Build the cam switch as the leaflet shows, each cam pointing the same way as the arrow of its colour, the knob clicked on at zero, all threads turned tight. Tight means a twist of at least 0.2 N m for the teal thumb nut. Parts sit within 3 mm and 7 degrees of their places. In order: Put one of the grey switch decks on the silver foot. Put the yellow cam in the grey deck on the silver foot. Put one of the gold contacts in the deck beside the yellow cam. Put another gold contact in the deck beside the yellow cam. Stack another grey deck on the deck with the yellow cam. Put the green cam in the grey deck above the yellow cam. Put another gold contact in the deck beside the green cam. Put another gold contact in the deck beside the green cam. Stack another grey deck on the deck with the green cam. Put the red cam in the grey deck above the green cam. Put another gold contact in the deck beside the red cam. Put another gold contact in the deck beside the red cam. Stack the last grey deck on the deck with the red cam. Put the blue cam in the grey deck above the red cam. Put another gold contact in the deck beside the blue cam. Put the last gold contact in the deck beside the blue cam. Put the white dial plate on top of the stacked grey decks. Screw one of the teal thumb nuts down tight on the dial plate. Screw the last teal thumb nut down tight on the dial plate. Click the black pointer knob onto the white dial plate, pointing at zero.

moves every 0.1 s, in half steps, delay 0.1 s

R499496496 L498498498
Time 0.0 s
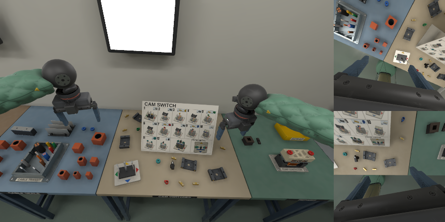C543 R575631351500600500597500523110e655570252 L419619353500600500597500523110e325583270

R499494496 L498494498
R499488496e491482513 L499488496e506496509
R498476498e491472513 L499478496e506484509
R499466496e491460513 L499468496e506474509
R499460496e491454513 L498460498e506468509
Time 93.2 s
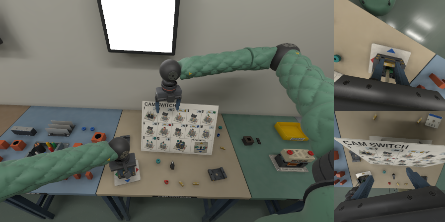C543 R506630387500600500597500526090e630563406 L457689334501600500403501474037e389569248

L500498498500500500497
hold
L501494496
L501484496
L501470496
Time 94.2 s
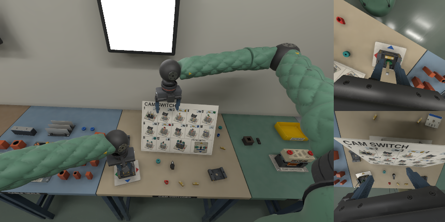C543 R506630387500600500597500526090e630563406 L457673334500600500403501475031e387559245

L536486495500502502504
L567506493500506500500
L592516490500508500500
L613522486500510500500e540530575
L625522486500510500500e546530585
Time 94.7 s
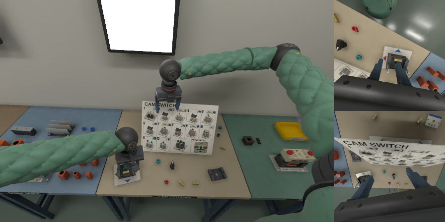C543 R506630387500600500597500526090e631563406 L473673332500600500402500479035e393561256

L629522485500510500500e552532586
L629522485500510500504e557538585
L632528481500510500500e564548586
L629524487502510500505e567546583
L627524486500512498500e577546583
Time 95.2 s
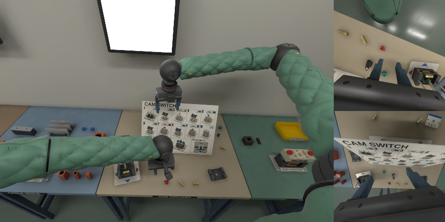C543 R506630387500600500597500526090e630563406 L506679329499600500401500488040e409570278

L629524485500512498500
L625522486500510500500
L617522486500508500500
L598520487500508500500e571540553
L571518490500506498503e556528538
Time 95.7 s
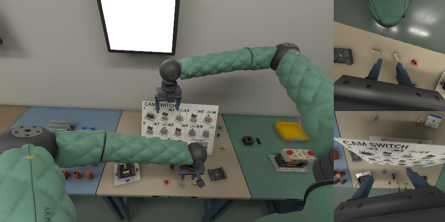C543 R506630387500600500597500526090e630563406 L539686326500600500400500497040e430581296

L540520494e537524522
L515520495502502500500e515522507
L503514495e504516501
hold
hold
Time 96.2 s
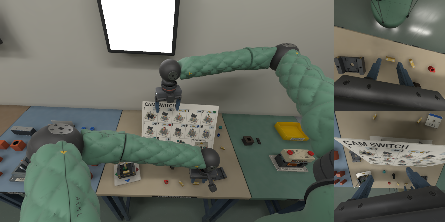C543 R506630387500600500597500526090e629563406 L546691325500600500400500500043e435585299

hold
L500498498
hold
hold
hold
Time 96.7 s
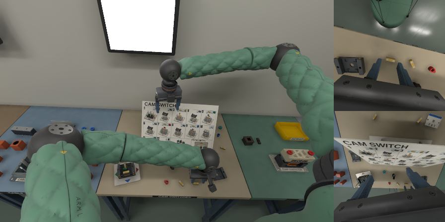C543 R506630387500600500597500526090e630563406 L546691325500600500400500500043e435585299

hold
L498504498
L496512497
L496526497500502500500
L496532497
L498526498
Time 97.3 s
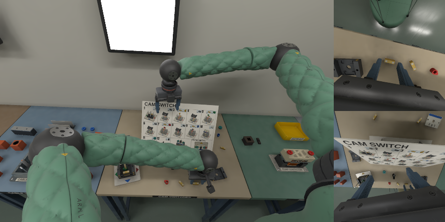C543 R506630387500600500597500526090e630563406 L545696325500600500400500501043e435588299

L498516498
hold
L501502496
L501498496
L500498498500500500481
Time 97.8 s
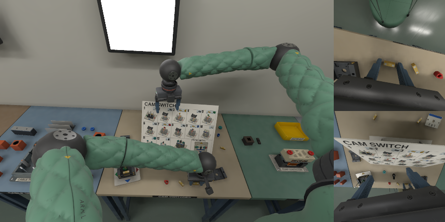C543 R506630387500600500597500526090e630563406 L545699325500600500400500501043e435590299

hold
hold
hold
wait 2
L499484496
L495470497
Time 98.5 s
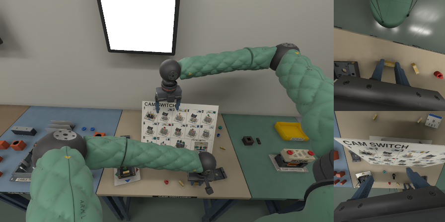C543 R506630387500600500597500526090e630563406 L545698325500600500400500501029e435589299

L477460502500498500500e479468492
L456458506500496500500
L424452512500494500500
L401452517500492500500
L384450520500490500500e421450437
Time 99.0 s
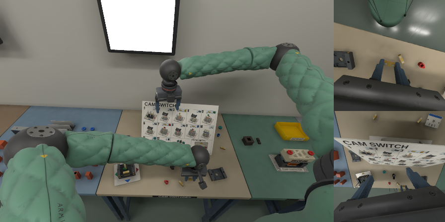C543 R506630387500600500597500526090e629563406 L531687329500600500400500497029e423579291

L380452519500490500500e423446434
L382450519500490500500e432450433
L381448523500490500500e434454430
L381448523500490500500e439456429
L382450521500490500500e447460430
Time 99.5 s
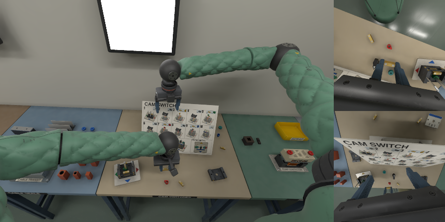C543 R506630387500600500597500526090e630563406 L500675335501600500401501488029e404565273

L378450521500490500500e452464431
L378452519500490500500e456470432
L380458521500490502500
L379468523500488502500
L396494518500490500500
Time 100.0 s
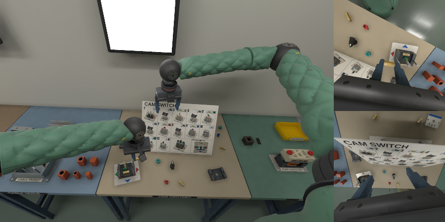C543 R506630387500600500597500526090e630563406 L468664341500600500402500479029e392556255

L411516515502492500500
L445540508e495530493
L473550505e504532511
L492562500
L498570498500498500500
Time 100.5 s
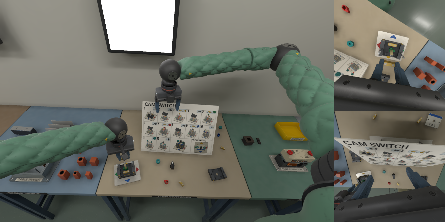C543 R506630387500600500597500526090e631562406 L454674344500600500403500475029e390561251

L501564494
L498536498
L501520496
L503510496
L501504496
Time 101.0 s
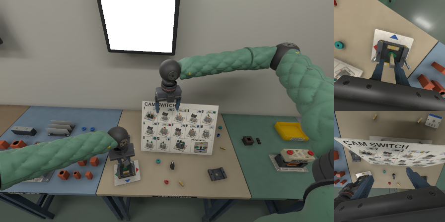C543 R506630387500600500597500526090e630563406 L455685344500600500403500474029e391569252

hold
hold
L500498498
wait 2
L498500498
L498506498
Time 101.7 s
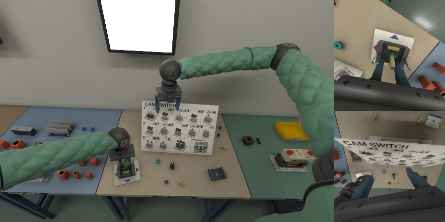C543 R506630387500600500597500526090e630563406 L454686344500600500403500474029e391569252

L499508496
L501508496
L501508496
L500508498
hold
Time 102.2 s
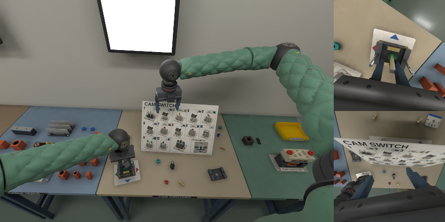C543 R506630387500600500597500526090e630563406 L454689344500600500403500474029e391571253

hold
L501498496
hold
L501498496500500500510
L501498496500500500505
hold
L499498496500500500497
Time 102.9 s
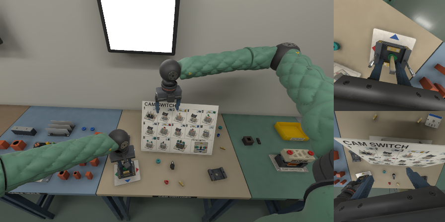C543 R506630387500600500597500526090e630563406 L454689344500600500403500474034e391571253

L498496498
L500484498
L500468498e503486507
L501440496e500466502
L501414496
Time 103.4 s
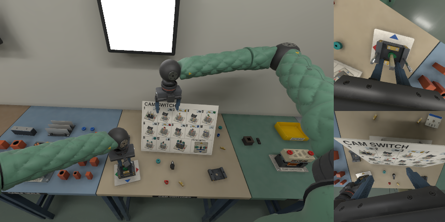C543 R506630387500600500597500526090e630563406 L454683344500600500403500474031e391566252

L503404496500500500503
L505412497500500500505
L523440496
L545472497500502500507
L580500496e527510550
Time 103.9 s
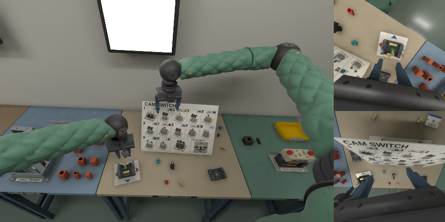C543 R506630387500600500597500526090e630563406 L459666343500600500403500475043e390557251

L605512494500502500507e536516566
L624520492e546526578
L630518493500502500507e553528584
Re487508502 L633524490e557538585
L635518490500502500507e561536583
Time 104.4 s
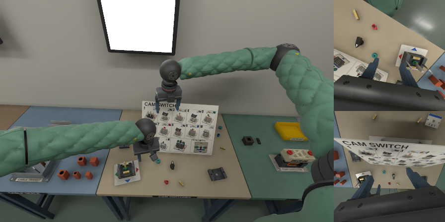C543 R506630387500600500597500526090e630563406 L490671343500600500403500476057e402561270

L633522490e567540583
L632522492500502498507e570542579
L634520492e576542578
L632522492500502500507e584544578
L632520492
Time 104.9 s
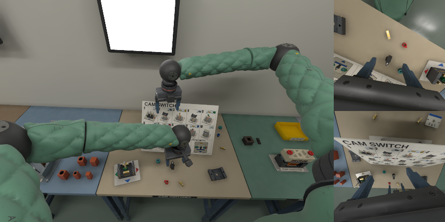C543 R506630387500600500597500526090e630563406 L525677341500600500403500478078e421570291

L634520492502502500507
L635522490
L634520492500504500507
L628520491e601542555
L626520490500502498504e602542549
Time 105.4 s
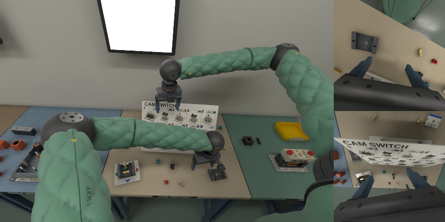C543 R506630387500600500597500526090e630563406 L559683339500600499402499480092e448581308

L604518492e577570525
L576516495e547600501
L542518496502502500500e519598485
L515522495e509570485
L501514496
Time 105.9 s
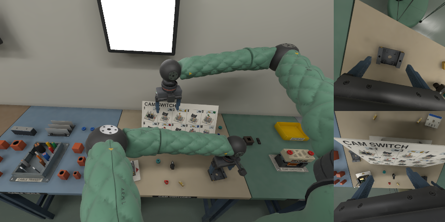C543 R506630387500600500597500526090e629563406 L577689338500600500402500481096e459600309

L500504498
hold
hold
L498506498
L496516497
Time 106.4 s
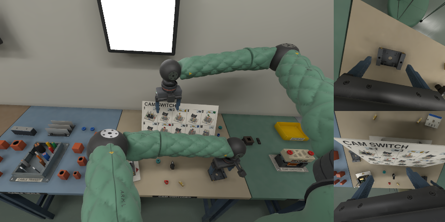C543 R506630387500600500597500526090e629563406 L577690339500600500402500481096e460601309

L496530497
L496538497e500552482
L498532498e498562477
L498520498e498552479
L500508498
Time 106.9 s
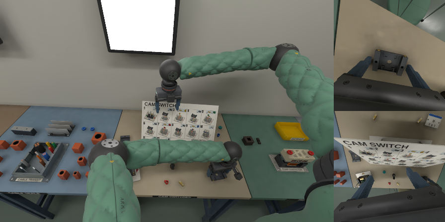C543 R506630387500600500597500526090e629563406 L576698339500600500402500481096e459611305

L501502496
hold
L501498496500500498482
hold
L498496498500500500500
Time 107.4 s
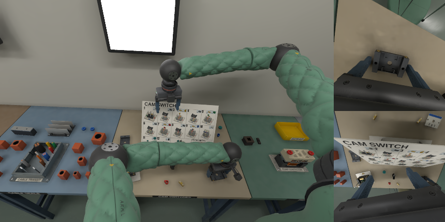C543 R506630387500600500597500526090e629563406 L576699339501600500402501481091e459612305

hold
hold
hold
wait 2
L501484496
L496470497
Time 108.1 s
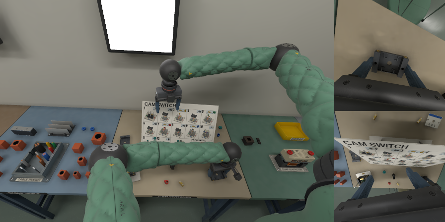C543 R506630387500600500597500526090e629563406 L576698339500600500402500481083e459612305

L476462497
L449462498
L417462496
L393464495500498500500
L376462496
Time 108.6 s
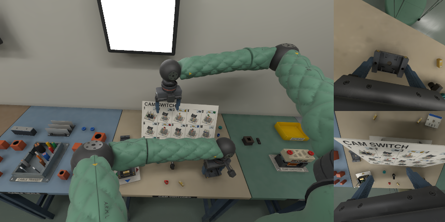C543 R506630387500600500597500526090e629563406 L560689339500600500402500480083e444604300

L372462497500498500500
L370462497e403454442
L372462497500498500500e405452436
L374462497500496502500
L372462497
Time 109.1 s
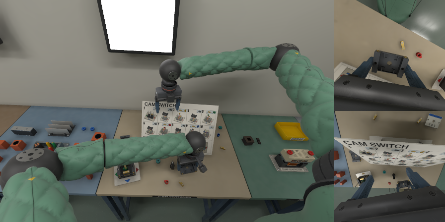C543 R506630387500600500597500526090e630563406 L527680339500600500402501478083e418592284

L370462497
L370462497500498500500
L372462497e434458424
L372464497500498500500e440462423
L374462497500498500500e446462424
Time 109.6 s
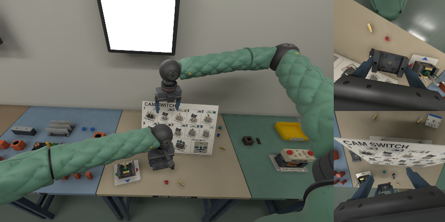C543 R506630387500600500597500526090e630563406 L493670339500600500403500477083e398581263

L372462497
L374462497500498502500
L381466495500496502500
L403478497
L427492496
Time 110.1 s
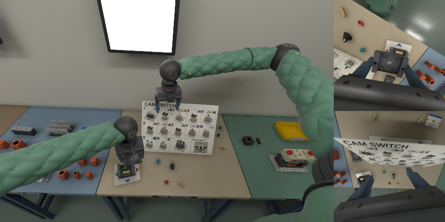C543 R506630387500600500597500526090e630563406 L462662339500600500403500475083e387573243

L458516498500500500500
L480532498e502520500
L496532497e506516511
L500516498e504510509
L501506496e505514507
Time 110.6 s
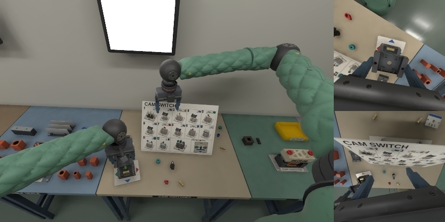C543 R506630387500600500597500526090e631563406 L456668339500600500403500475083e386575240

L501500496
hold
hold
hold
L500504498
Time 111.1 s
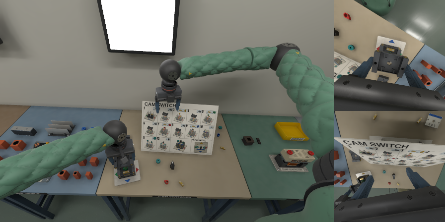C543 R506630387500600500597500526090e630563406 L456669339500600500403500475083e386575240

L500510498
L500514498
L500514498
L501526496
L501540496
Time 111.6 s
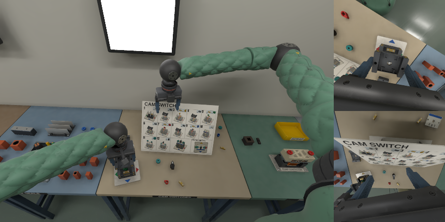C543 R506630387500600500597500526090e630563406 L456673339500600500403500475083e386578241

L500554498
L498552498
L501540496e509524514
L501522496
L500506498
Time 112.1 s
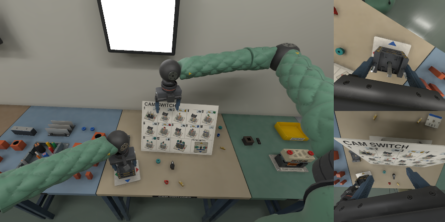C543 R506630387500600500597500526090e630563406 L456685339500600500403500475083e388584242

hold
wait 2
L501498496500500500510
L500498498500500500507
hold
hold
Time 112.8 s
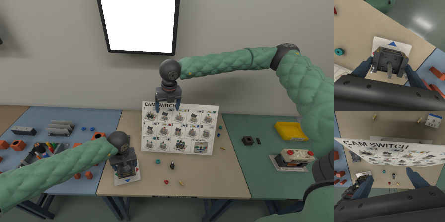C543 R506630387500600500597500526090e630563406 L456685339500600500403500474090e388585242

L501494496
L501486496
L499472496
L498446498
L500424498
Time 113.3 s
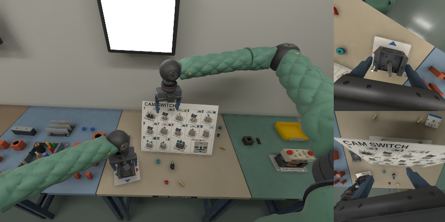C543 R506630387500600500597500526090e630563406 L456682339500600500403500475090e387582241

L503418496
L505428495500498500495
L518454493500490500500e502478511
L535486489500482500485e508500520
L558514483500472500500e516524532
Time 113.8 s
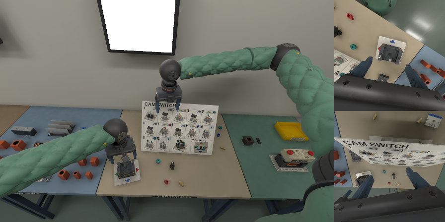C543 R506630387500600500597500526090e630563406 L458666338500600500405500470078e386574241

L580530479500464500486
L594540476500456500500
L612546471500448500486
L616548470500444500500
L616548470500444500488e544574554
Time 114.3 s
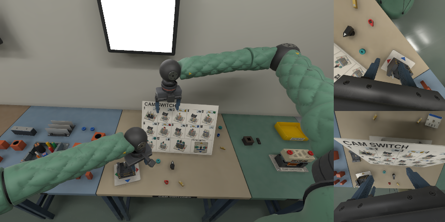C543 R506630387500600500597500526090e630563406 L481676333500600500422500437047e393588252

L610546471500448500500e547570552
L599540475500452500494e544568543
L580534477500460498500e540562532
L556528485500472498500
L531526490500484500500
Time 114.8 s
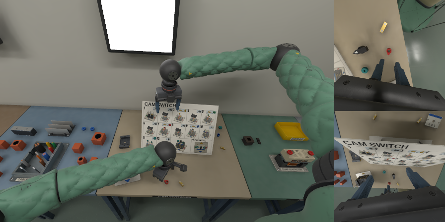C543 R506630387500600500597500526090e630563406 L506687327500600500455500411029e403603262

L514526493
L503514496
hold
hold
hold
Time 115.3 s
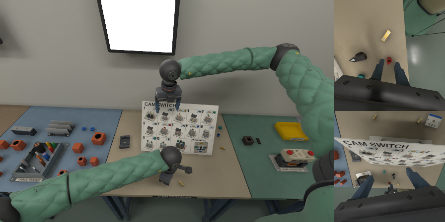C543 R506630387500600500597500526090e630563406 L509691326500600500459500409029e405607262

L498506498500502500500
L496514497500504500500
L496526499500504500500
L496532499500504500500
L498528498
L500516498
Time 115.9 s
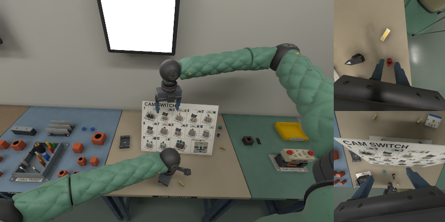C543 R506630387500600500597500526090e630563406 L508697326500600499456500410029e406610262

L500506498
hold
hold
L501498496500500500482
hold
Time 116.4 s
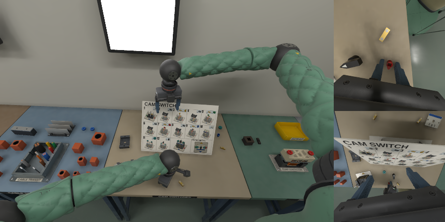C543 R506630387500600500597500526090e630563406 L508699327500600500456500410024e406611261

hold
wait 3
L498484498
L496470499502504500500
L487458502502516500500e489462506
L477456502500532500500e483448505
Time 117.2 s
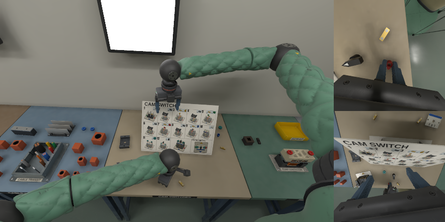C543 R506630387500600500597500526090e630563406 L508695327500600500454500411016e405607262

L460450506500554500500e476434499
L447448510500572500500e471424494
L436444512500586500500e469414490
L431442511500592500500e469412484
L430440513500592500500e471416480
